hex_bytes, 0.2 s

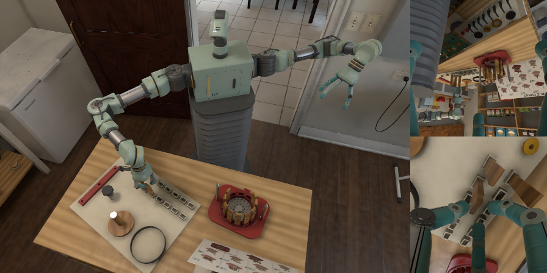R -316 1123 551, 0 100 0, 59 0 81, 28, tips 0 -22 147, 19 11 146, -19 11 146. L 538 917 865, -49 82 -31, 81 29 -51, 142, tips 0 82 147, 71 -41 147, -71 -41 147. Base. Camera 1279, -3 81 58, 100 4 0

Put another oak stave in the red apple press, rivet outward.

7FD8058C3800800800CE68008008008008008008008008008037FD7FE800800800000800800800800800800800800800800800800
